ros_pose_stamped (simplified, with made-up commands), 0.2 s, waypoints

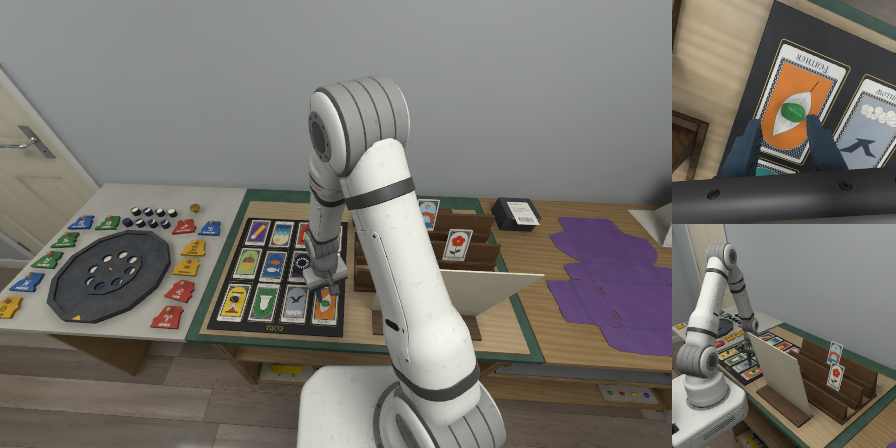R 389 174 67, -9 -4 -99, -39 92 0, 40. Base. Head 0 48. Camera 2 150 803, 67 0 -74, 0 -100 0
pose: {position: {x: 0.3887, y: 0.1739, z: 0.0673}, orientation: {x: 0.200, y: -0.979, z: 0.011, w: 0.050}}
gripper: {position: 0.0400}
base: {forward: 0.0000, left: 0.0000, turn_left: 0.000}
head: {pan: -0.001, tilt: 0.838}

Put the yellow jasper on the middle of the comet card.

pose: {position: {x: 0.4686, y: 0.1337, z: 0.1173}, orientation: {x: 0.147, y: -0.988, z: 0.007, w: 0.050}}
base: {forward: 0.0005, left: 0.0000, turn_left: 0.000}
head: {pan: 0.001, tilt: 0.836}
